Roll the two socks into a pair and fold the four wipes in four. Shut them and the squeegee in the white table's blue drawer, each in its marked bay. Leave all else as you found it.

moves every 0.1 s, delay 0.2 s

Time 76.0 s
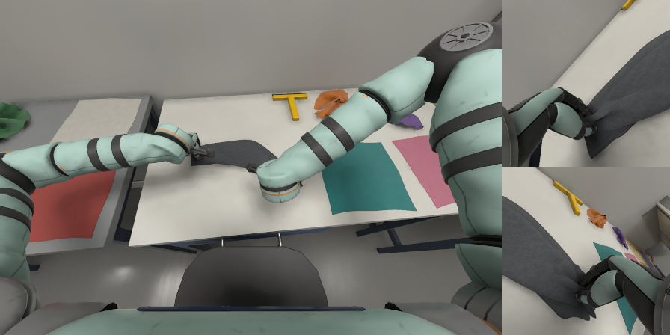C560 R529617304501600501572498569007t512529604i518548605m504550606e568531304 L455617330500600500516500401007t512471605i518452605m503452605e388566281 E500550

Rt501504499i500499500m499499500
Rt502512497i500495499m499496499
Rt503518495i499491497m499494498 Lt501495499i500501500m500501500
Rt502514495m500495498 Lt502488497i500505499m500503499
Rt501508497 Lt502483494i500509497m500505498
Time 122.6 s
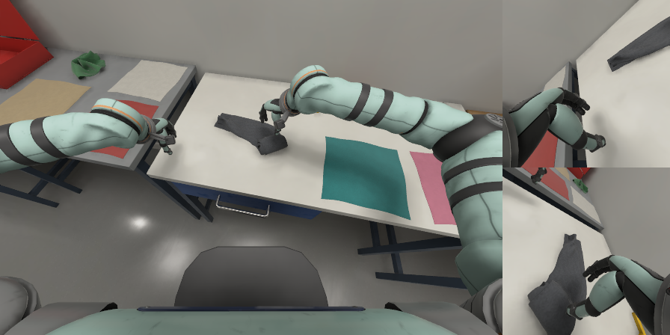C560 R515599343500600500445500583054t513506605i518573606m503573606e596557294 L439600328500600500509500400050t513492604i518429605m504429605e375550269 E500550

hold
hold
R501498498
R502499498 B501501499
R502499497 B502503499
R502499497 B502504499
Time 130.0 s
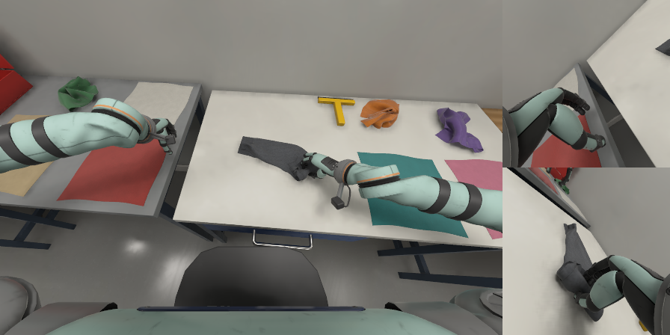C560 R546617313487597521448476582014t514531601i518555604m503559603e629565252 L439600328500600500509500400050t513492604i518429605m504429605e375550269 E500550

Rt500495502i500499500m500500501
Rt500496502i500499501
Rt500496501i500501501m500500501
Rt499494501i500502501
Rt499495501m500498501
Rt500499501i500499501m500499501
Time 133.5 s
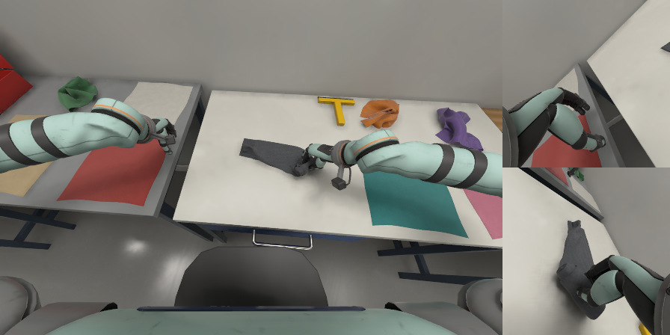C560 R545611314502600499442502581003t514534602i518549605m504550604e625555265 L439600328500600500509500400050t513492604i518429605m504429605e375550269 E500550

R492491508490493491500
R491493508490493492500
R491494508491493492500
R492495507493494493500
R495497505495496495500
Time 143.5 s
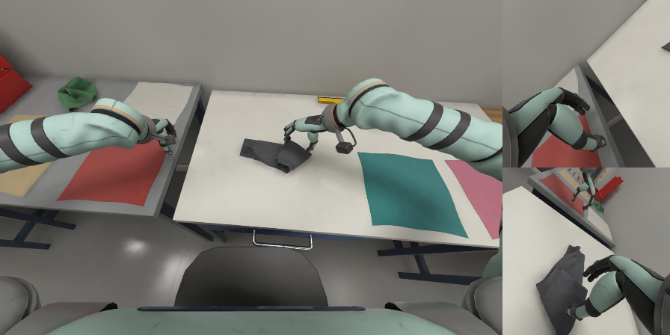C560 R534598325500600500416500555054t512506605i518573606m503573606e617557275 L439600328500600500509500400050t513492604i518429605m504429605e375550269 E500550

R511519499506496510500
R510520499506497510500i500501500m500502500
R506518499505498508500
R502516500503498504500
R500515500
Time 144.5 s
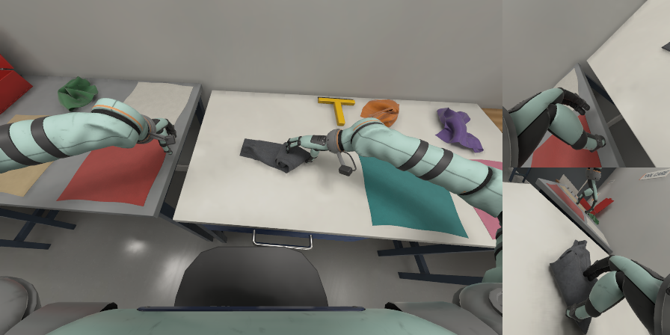C560 R538615325482598510415479548058t512504605i518574606m503575606e621570263 L439600328500600500509500400050t513492604i518429605m504429605e375550269 E500550

Ri500501500
Rt501500500
Rm500499500
Rm500499500
R499501499m500499499
Rt501500500i500500499
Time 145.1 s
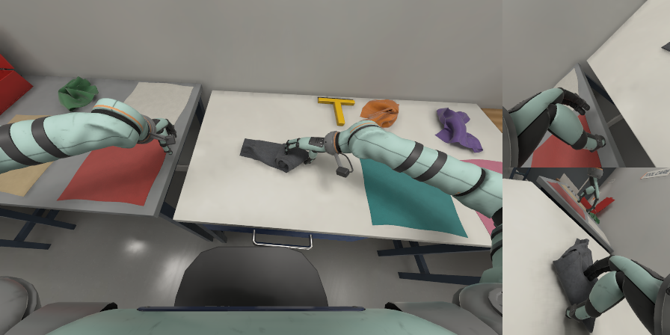C560 R538616326482598510415480548058t512504605i518575606m503575606e621571264 L439600328500600500509500400050t513492604i518429605m504429605e375550269 E500550

Rt501503500i500498500m500497500
R500501499t501508500i500496500
Rt502521499i500488500m500493500
Rt502531494i500481498m500489498
Rt501522496i500485498
Rt500510498i500489499m500491500
Rt500499501i500494500
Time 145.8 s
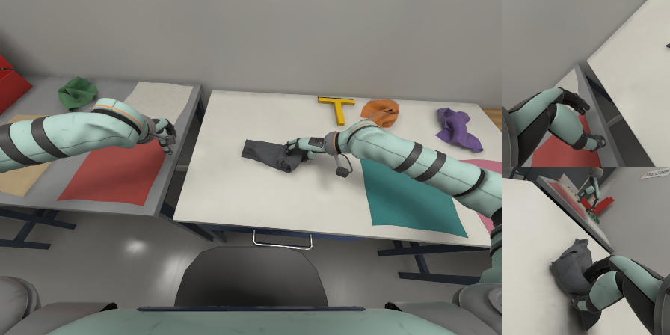C560 R538617326482598510415479548026t513526602i518563605m503565604e621572264 L439600328500600500509500400050t513492604i518429605m504429605e375550269 E500550

Rt500496502i500497500m500497501
Rt500490502i500502500m500503500
Rt500485502i500508501m500508501
Rt500485501i500509500m500508500
Rt500489500i500508500m500507500
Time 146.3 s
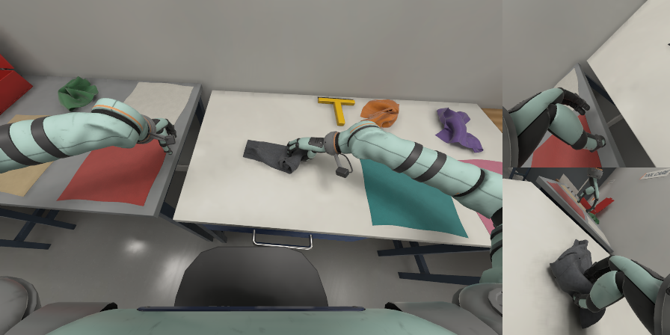C560 R538617326482598510415479548027t513522604i518561605m503562605e621572264 L439600328500600500509500400050t513492604i518429605m504429605e375550269 E500550

Ri500506500m500505500
hold
Rt499500500
Rt500502500i500499500
R500500499t500511500i500493500m500497500
Rt501521497i500486499m500493500
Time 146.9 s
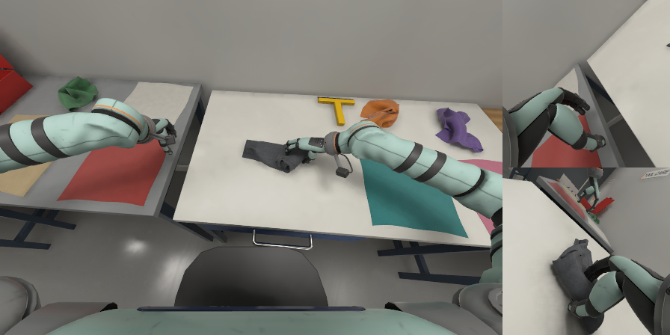C560 R538617326482598510415479548048t513511604i518571605m503571605e621572264 L439600328500600500509500400050t513492604i518429605m504429605e375550269 E500550

Rt502527493i499481497m500490498
Rt502521494i499483497m500490499
Rt501509498i500489498
Rt500501501i500493499
Rt499496501i500496499m500499500
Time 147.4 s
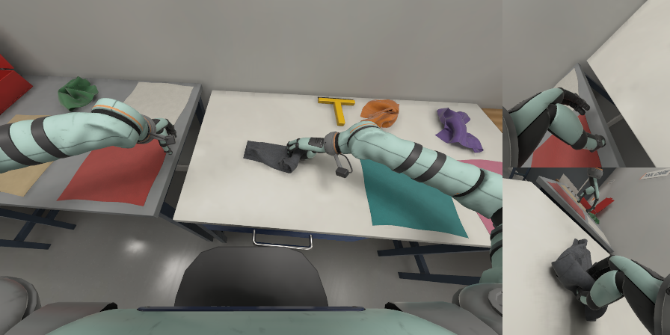C560 R538617326482598510415479548013t514534600i517559604m503561604e621572263 L439600328500600500509500400050t513492604i518429605m504429605e375550269 E500550

Rt499490503i500500501m500501501
Rt499486503i500503501m500502501
Rt500488502
Rt500491501
Rt500496500i500502500
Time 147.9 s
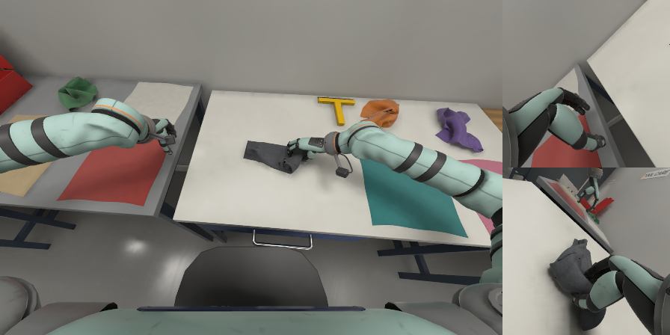C560 R538617326482598510415479548027t513521604i517560605m503561605e621572264 L439600328500600500509500400050t513492604i518429605m504429605e375550269 E500550

Rt500499500
Rt500504500i500498500m500497501
Rt500509499i500496499m500499500
Rt501519496i500489498m500495499
Rt503527491i500482495m501491497
Rt503526489i500481494m501490497
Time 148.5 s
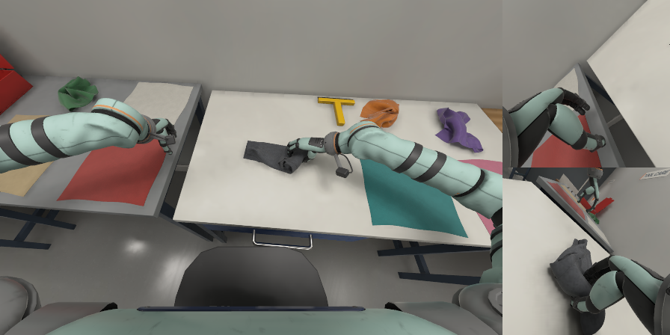C560 R538617326482598510415479548029t513519605i517560605m503560605e621572264 L439600328500600500509500400050t513492604i518429605m504429605e375550269 E500550

Rt502519491i499483494m500492497
Rt503521490i499480493m500491497
Rt503522489i499479492m500490497
Rt503524487i499477491m500489497
Rt503527485i497476490m500488496
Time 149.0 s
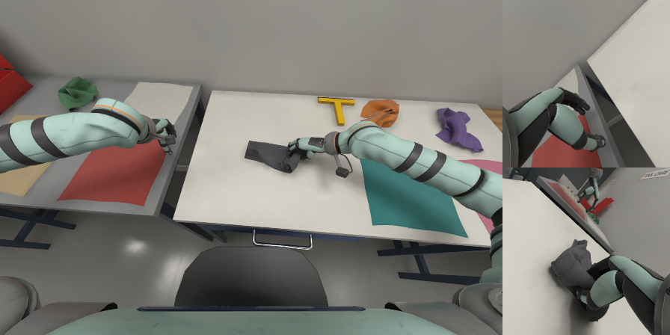C560 R538617326482598510415479548009t514533601i518555604m503556604e621572264 L439600328500600500509500400050t513492604i518429605m504429605e375550269 E500550

Rt504528484i499476489m500488495
Rt505528484i503475489m501488495
Rt505529483m501487495
hold
hold
Ri501474488
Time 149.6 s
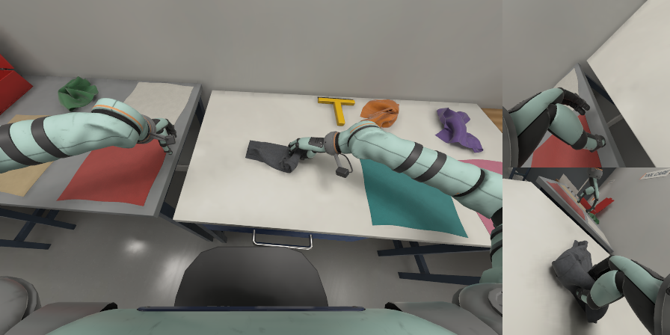C560 R538616326482598510415479548008t513533602i516553605m503554605e621572264 L439600328500600500509500400050t513492604i518429605m504429605e375550269 E500550

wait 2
R500498499498500497500i501474488
R499493500497500494500
R498489500496499491500t505530483m501487495
R498486500494499489500
R497485500494499489500
R496486501494498488500t504532482i500474488m501487495
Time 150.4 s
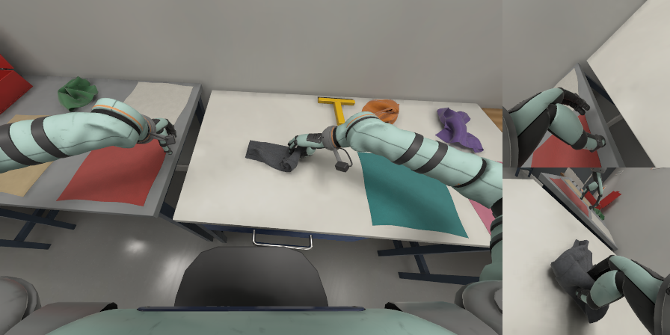C560 R538613326492600505413490548008t513532602i516553605m503553605e620569267 L439600328500600500509500400050t513492604i518429605m504429605e375550269 E500550

R494488502494497487500m501487494
R493490503494497487500t504533481
R491491503494497488500i499474487m501487494
R490491503494498488500t504534480
R489493503494498487500
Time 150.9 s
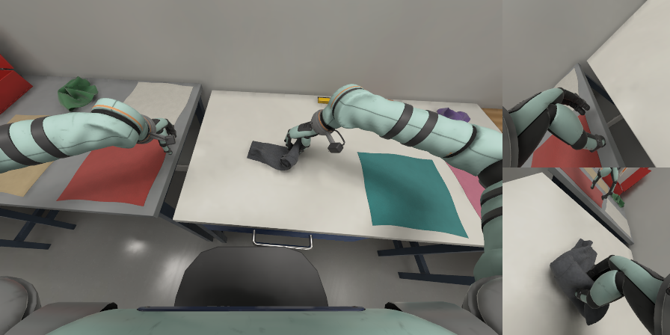C560 R535608327515599493411516544008t514531603i517552605m503551604e613560280 L439600328500600500509500400050t513492604i518429605m504429605e375550269 E500550

R488494503494497487500
R490495503496497490500
R493496502497498493500
R497498500
R500499499500500499500i498475487
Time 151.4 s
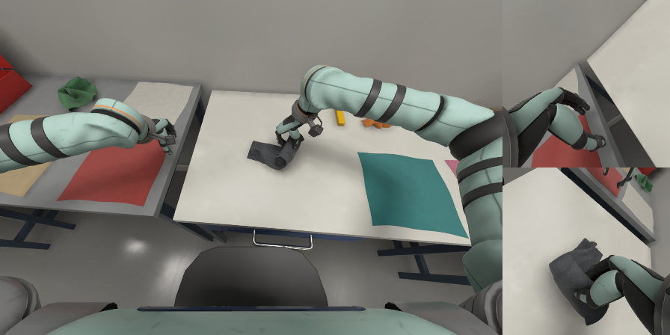C560 R531605329536592485415539537008t515530604i518551605m504551604e600554292 L440600328500600500509500400050t513492604i518429605m504429605e376550269 E500550

hold
R500498499
hold
Rm500488495
hold
Rt504536479
R501499499i499474487
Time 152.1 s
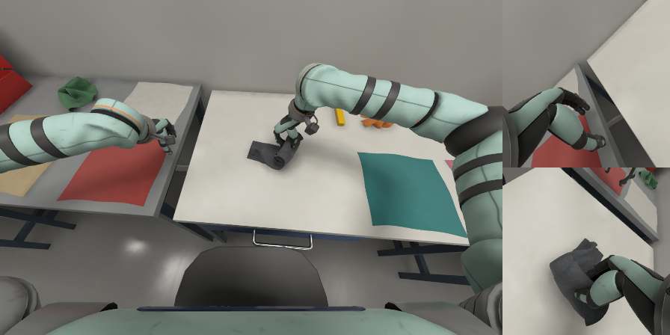C560 R530605329538591484416541536008t515530604i517550605m504550604e598553294 L439600328500600500509500400050t513492604i518429605m504429605e375550269 E500550

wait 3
R497499500498500497500
R493500501497499493500
R489500501497498490500
R487500501496498488500m500488494
R487501502495498487500
R487503502495498487500
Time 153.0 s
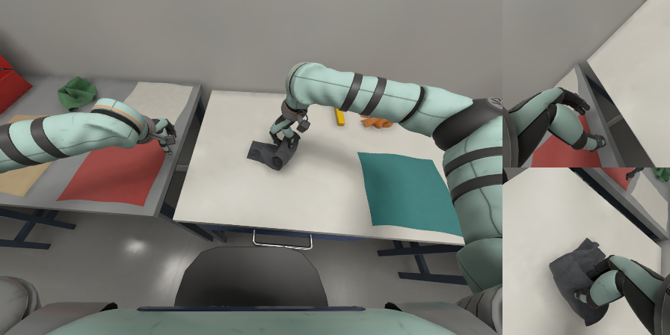C560 R527605330546587482420549533008t515529604i517550605m504550604e591551298 L439600328500600500509500400050t513492604i518429605m504429605e375550269 E500550

R488504501495498487500
R489505501496498487500
R490508501496498488500t504538478
R491510501496499489500
R493508500497499491500
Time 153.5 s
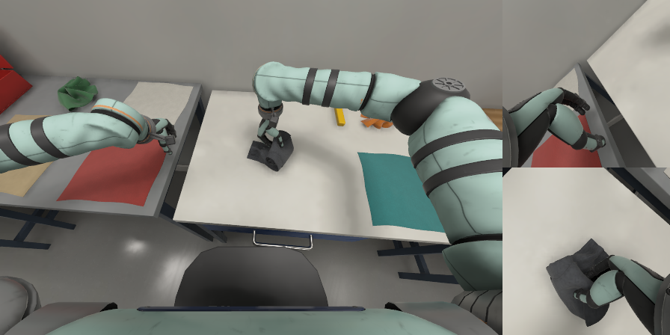C560 R521607331566571476434571525008t515529604i517549605m504549604e572548304 L439600328500600500509500400050t513492604i518429605m504429605e376550269 E500550

R496506500498499493500i499475487
R498503499
hold
Rm500489495
hold
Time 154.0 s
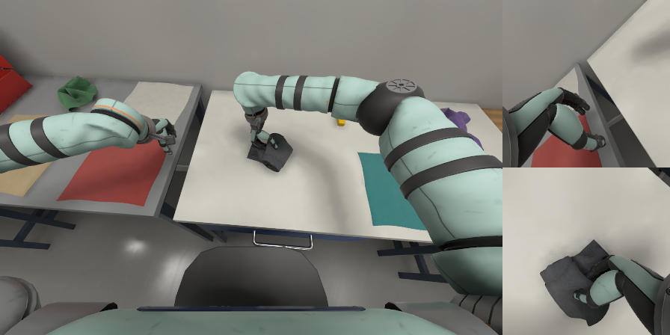C560 R518612331577558473445581519008t515528605i517549605m504549604e559550305 L440600328500600500509500400050t513492604i518429605m504429605e376550269 E500550

R501498499
hold
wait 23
R501498499500500501500t503536480i499477489m500490496
R501498499501500502500t502533484i499480491m500491497
R502498499501500502500t501526489i499484494m500494498
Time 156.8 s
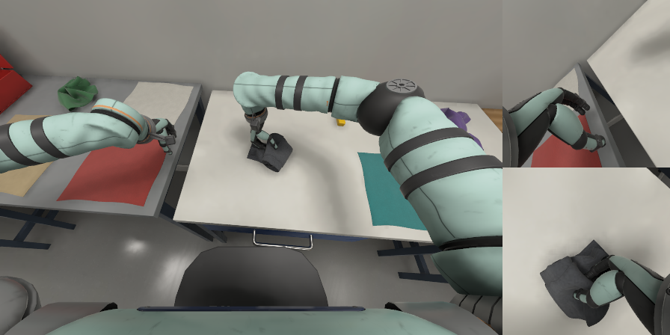C560 R518612331576559473444581519008t515528605i517549605m504548604e560549305 L440600328500600500509500400050t513492604i518429605m504429605e376550269 E500550

R502497499501500502500t499511496i500495498m499499500
R501497499501500503500t498499500i501503500m499504501
R501497498501500503500i502502500m499502501
R501498498501500502500t498496499i501505499m500506500
R501498499501500502500t499499499i500502499m500503500
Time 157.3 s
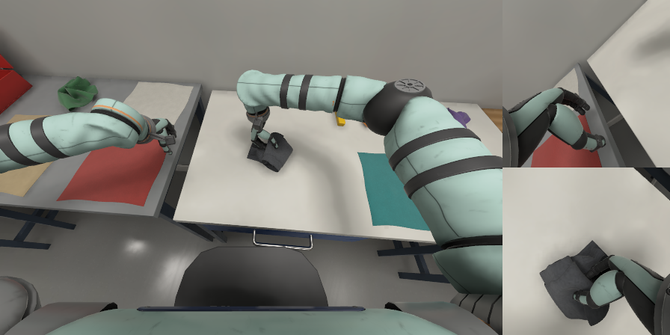C560 R518611331573563475440578521013t514526605i518552606m503552605e562549305 L440600328500600500509500400050t513492604i518429605m504429605e376550269 E500550

R501497499500500503500t499495499i500506499m500507499
R502497499500500503500i500504500m500503500
R502497499501500502500t500493499i500507500m500504500
R501497499501500502500t500496500i500503500
R501497499501500503500t501496500i500503500m500504500
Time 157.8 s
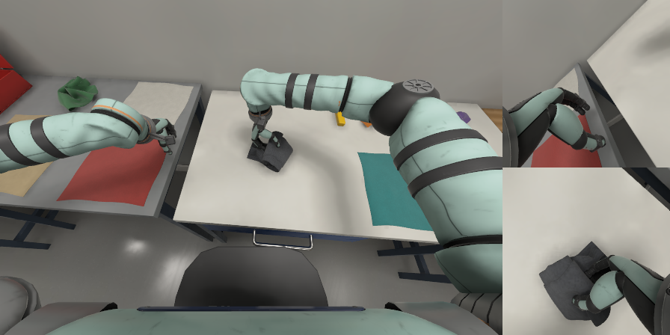C560 R518611331570567475437575522026t512520604i518559605m503558605e565550305 L440600328500600500509500400050t513492604i518429605m504429605e376550269 E500550

R501498499501500503500
R501498499
hold
hold
hold
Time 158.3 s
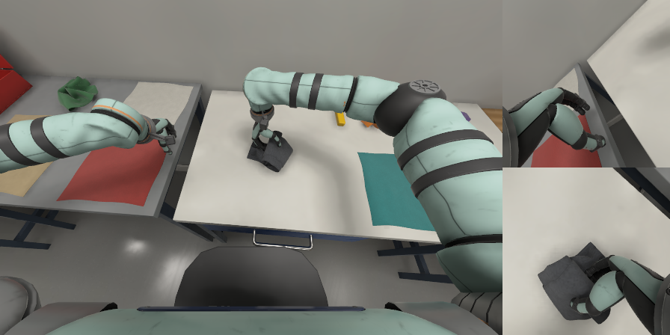C560 R518610332568569476434572523034t513516604i518562605m503563605e567550305 L440600328500600500509500400050t513492604i518429605m504429605e376550269 E500550

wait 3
R494497501501500502500t500499500i500502500m500502500
R486495503502500505500t500497500i500504500m500504500
R486492504503500507500
R489488503504500510500t500497501
R495484501504500513500i500502501m500501500
R500481499505500515500t500497500i500502500m500502500
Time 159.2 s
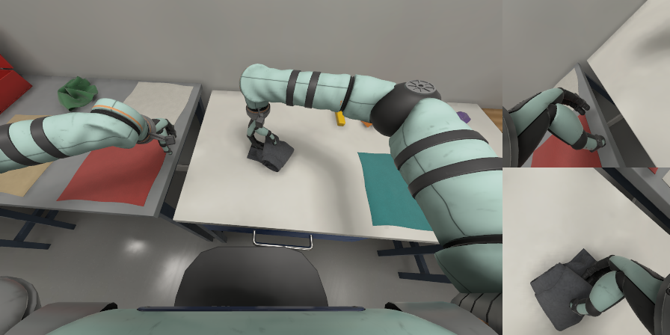C560 R513609333563574478430567525039t513514604i518565605m503566605e566550305 L440600328500600500509500400050t513492604i518429605m504429605e376550269 E500550

R503481499505500516500t500498500
R504484498505501516500t500498500i499502500m500502500e527510493
R506489497505502515500t500498500m500502500
R509492496505502515500t500498500i500502500m500502500
R514493495506502515500t500498500i500502500m500503500
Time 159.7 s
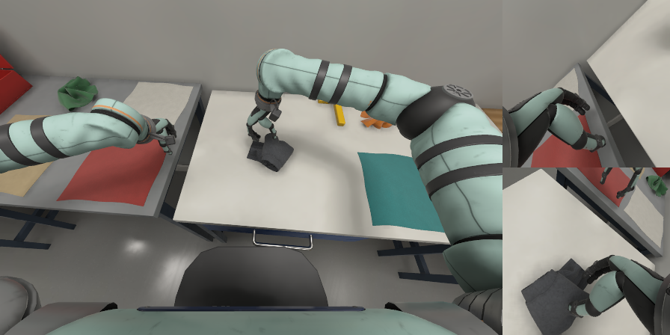C560 R511600334540590486415543530045t513510605i518568605m503568605e579551302 L439600328500600500509500400050t513492604i518429605m504429605e375550269 E500550

R519494493506502515500t500498500i500502500
R522495491505502515500t500498500i500502500m500502500
R523496491505502514500t500497500i500502500m500502500
R520498492504502511500t500498500i500502500
R514499494502501508500
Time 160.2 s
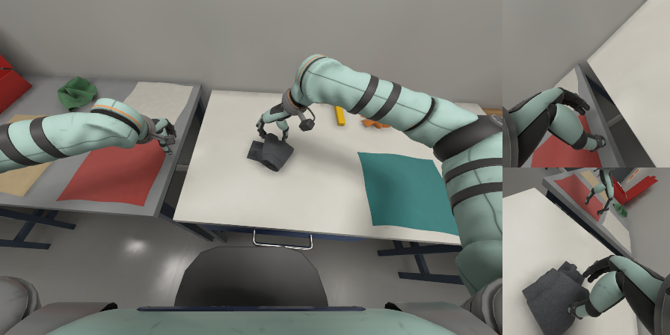C560 R518598331513599496408513537051t513508605i518571605m503571605e599558292 L439600328500600500509500400050t513492604i518429605m504429605e375550269 E500550

R507499497501501504500
hold
hold
hold
hold
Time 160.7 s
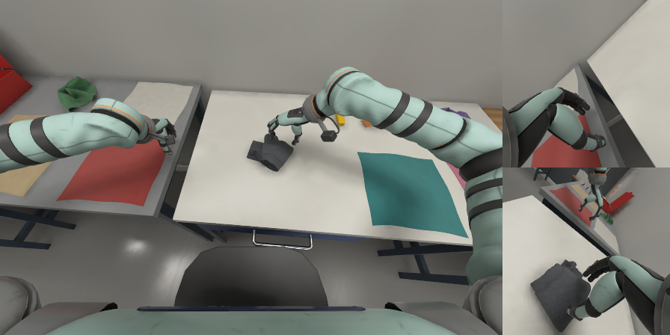C560 R524597329500600500408500540054t513506605i518573605m503573605e608562284 L439600328500600500509500400050t513492604i518429605m504429605e375550269 E500550

R502505497501500503500t500499500i500501500m501501500
R504512496503501507500t500497500i500503500m501503500
R505518495505502510500m500503500
R504521494505502511500t500497500
R503520496504501509500i500501500m500502500
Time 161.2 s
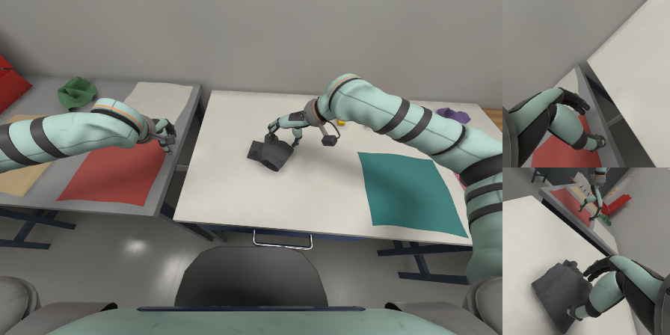C560 R524600329495600502409495540056t512505605i518574605m504574605e610565281 L439600328500600500509500400050t513492604i518429605m504429605e376550269 E500550

R501517498503501506500i500501500
R500516499
R500514499
R499512499
R498510499
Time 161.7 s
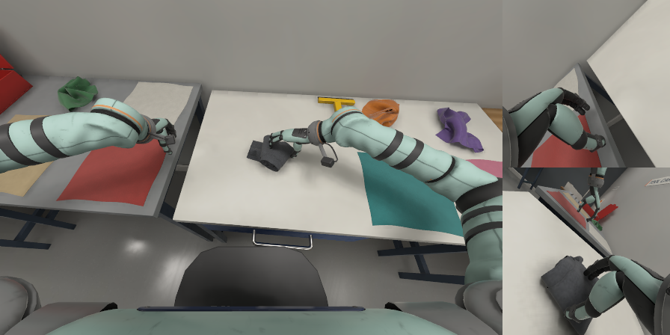C560 R525611328481598509411480542062t512502605i518576605m504577605e613576272 L439600328500600500509500400050t513492604i518429605m504429605e375550269 E500550

R498507500
R499504500
hold
R500501499500500500500
hold
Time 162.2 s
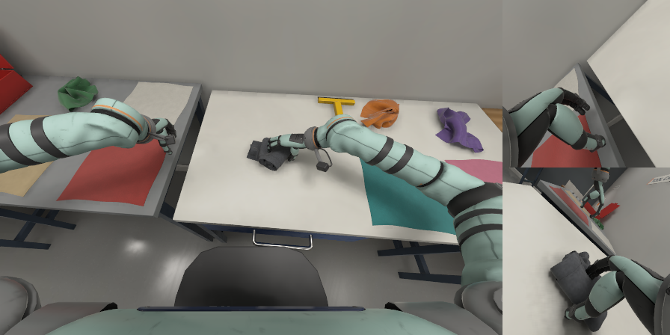C560 R524616328481598509411479542062t512502605i518577605m504577605e612579272 L439600328500600500509500400050t513492604i518429605m504429605e375550269 E500550

hold
R500501500
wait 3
Rt500501500i500498500m500499500
Rt500510500i500493500m500496500
Rt501521499i500486500m500493500
Rt502527497i499482499m500490499
Rt500494500i500501500m500501500
Rt499489501i500502500m500500501
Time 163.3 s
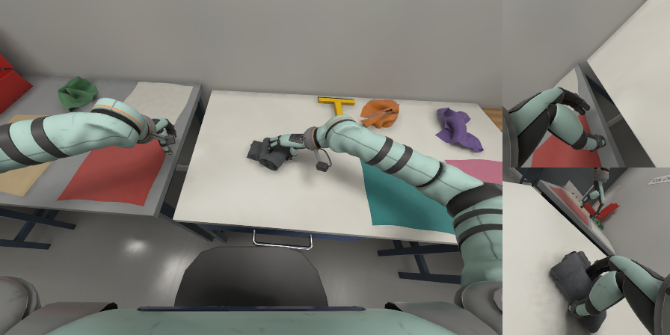C560 R524616328481598509412479542044t513515604i518571605m504572605e612579272 L439600328500600500509500400050t513492604i518429605m504429605e375550269 E500550

Rt499483500i500506500m500502501
Rt500494500
Ri500503500m499500500
Rt500503500i500499500m500498500
Rt500507500i500496500
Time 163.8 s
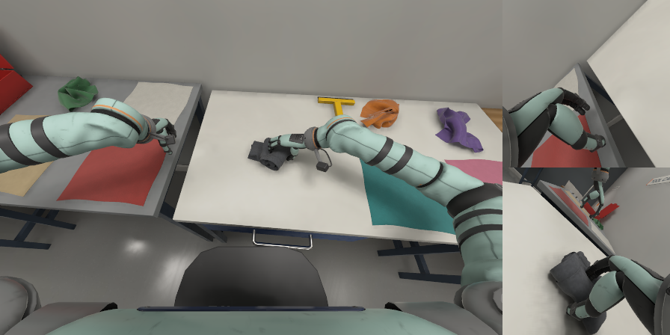C560 R524616328481598509412479542053t513507605i517572605m504572605e612579272 L439600328500600500509500400050t513492604i518429605m504429605e375550269 E500550

Rt501517498i500489499m500494499
Rt501522497i500485499m500492499
Rt501518496i500485498m500491499
Rt501510498m500492500
Rt500503500i500492499m500494500
Rt500498501i500496500m500497500
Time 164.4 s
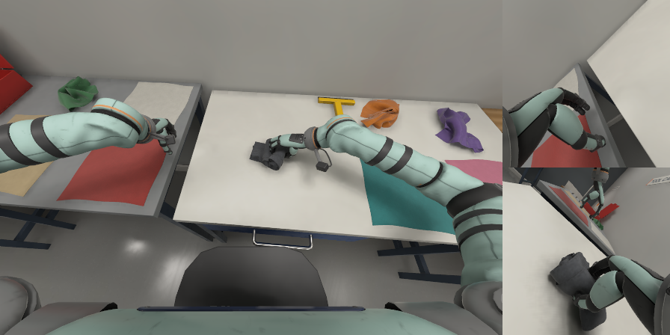C560 R524616328481598509412479542024t514527602i517561605m504565604e612579272 L439600328500600500509500400050t513492604i518429605m504429605e376550269 E500550

Rt499492502i500501501m500500501
Rt499488502i500504501m500502501
Rt499489502i500505501
Rt500492500m500502500
Rt500497500i500504500
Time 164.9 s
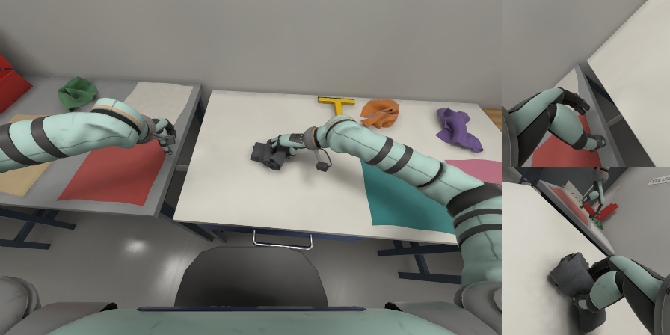C560 R524616328481598509412479542028t513521604i518560605m504563605e612579272 L439600328500600500509500400050t513492604i518429605m504429605e375550269 E500550

Ri500504500
Rt500503500i501500500m500499501
Rt500505499i500498500m500499500
Rt501516497i500491499m500496499
Rt502524493i499484496m500492498
Rt503527491i499481495m500490498
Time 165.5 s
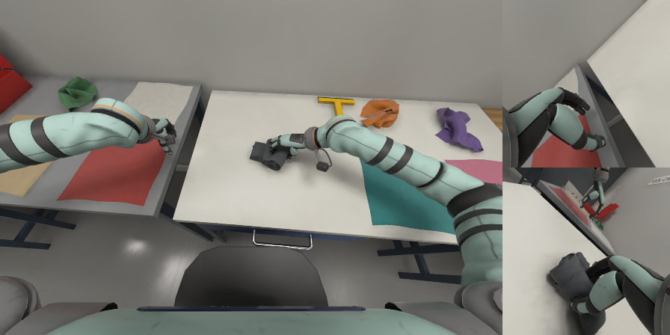C560 R524616328481598509412479542034t513516604i518563605m503564605e612579272 L439600328500600500509500400050t513492604i518429605m504429605e375550269 E500550

Rt503523490i499481494m500490498
Ri500482494m500491498
Ri500481494m500491498
R501502499t503520491i500480493m501490498
Rt503523488i499477491m501489497
